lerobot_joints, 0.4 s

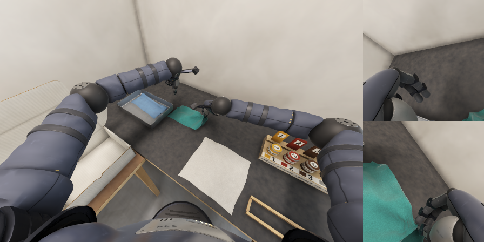R joints 76 34 -91 101 -144 67 -105, 600 -87 933, 9 3 -100, 99 7 9, 0, tips 15 53 121, 24 62 125, 6 63 123, -10 43 55, -22 42 51. L joints 84 18 -86 68 46 -74 66, 721 98 1011, 6 5 -100, -98 -20 -6, 36, tips 15 -21 124, 24 -72 126, 6 -72 125, -9 -40 66, -21 -39 59. Torso joints 728. Base. Head 5 50. Camera 127 6 1435, 64 6 -77, 9 -100 0
{"right_j1.pos": 75.6, "right_j2.pos": 33.9, "right_j3.pos": -91.0, "right_j4.pos": 100.7, "right_j5.pos": -143.6, "right_j6.pos": 66.7, "right_j7.pos": -104.8, "right_grip.pos": 0, "right_thumb_x.pos": 15.3, "right_thumb_y.pos": 52.5, "right_thumb_z.pos": 120.7, "right_index_x.pos": 23.8, "right_index_y.pos": 61.8, "right_index_z.pos": 124.7, "right_middle_x.pos": 5.9, "right_middle_y.pos": 63.0, "right_middle_z.pos": 123.0, "right_ring_x.pos": -9.8, "right_ring_y.pos": 43.4, "right_ring_z.pos": 55.4, "right_little_x.pos": -22.1, "right_little_y.pos": 42.1, "right_little_z.pos": 50.8, "left_j1.pos": 84.5, "left_j2.pos": 17.5, "left_j3.pos": -85.8, "left_j4.pos": 67.5, "left_j5.pos": 46.5, "left_j6.pos": -73.7, "left_j7.pos": 66.3, "left_grip.pos": 38, "left_thumb_x.pos": 14.8, "left_thumb_y.pos": -21.2, "left_thumb_z.pos": 124.2, "left_index_x.pos": 23.7, "left_index_y.pos": -72.4, "left_index_z.pos": 125.5, "left_middle_x.pos": 6.5, "left_middle_y.pos": -72.3, "left_middle_z.pos": 125.5, "left_ring_x.pos": -9.4, "left_ring_y.pos": -40.4, "left_ring_z.pos": 66.4, "left_little_x.pos": -20.9, "left_little_y.pos": -39.2, "left_little_z.pos": 59.2, "t1.pos": 728.0, "forward.pos": 0.0, "left.pos": 0.0, "turn_left.pos": 0.0, "pan.pos": 4.9, "tilt.pos": 49.9}

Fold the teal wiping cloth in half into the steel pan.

{"right_j1.pos": 74.0, "right_j2.pos": 36.9, "right_j3.pos": -91.4, "right_j4.pos": 100.2, "right_j5.pos": -143.8, "right_j6.pos": 67.0, "right_j7.pos": -103.2, "right_grip.pos": 0, "right_thumb_x.pos": 17.5, "right_thumb_y.pos": 63.5, "right_thumb_z.pos": 115.1, "right_index_x.pos": 22.7, "right_index_y.pos": 53.6, "right_index_z.pos": 122.3, "right_middle_x.pos": 5.8, "right_middle_y.pos": 61.3, "right_middle_z.pos": 122.3, "right_ring_x.pos": -9.9, "right_ring_y.pos": 43.0, "right_ring_z.pos": 55.5, "right_little_x.pos": -21.7, "right_little_y.pos": 42.1, "right_little_z.pos": 50.9, "left_j1.pos": 83.2, "left_j2.pos": 15.8, "left_j3.pos": -84.7, "left_j4.pos": 66.1, "left_j5.pos": 48.8, "left_j6.pos": -69.7, "left_j7.pos": 59.9, "left_grip.pos": 47, "left_thumb_x.pos": 14.8, "left_thumb_y.pos": -17.0, "left_thumb_z.pos": 124.2, "left_index_x.pos": 23.7, "left_index_y.pos": -76.4, "left_index_z.pos": 125.6, "left_middle_x.pos": 6.5, "left_middle_y.pos": -76.7, "left_middle_z.pos": 125.5, "left_ring_x.pos": -9.5, "left_ring_y.pos": -40.6, "left_ring_z.pos": 66.4, "left_little_x.pos": -20.7, "left_little_y.pos": -39.1, "left_little_z.pos": 59.2, "t1.pos": 728.0, "forward.pos": 0.1, "left.pos": 0.0, "turn_left.pos": 0.0, "pan.pos": 5.0, "tilt.pos": 49.9}
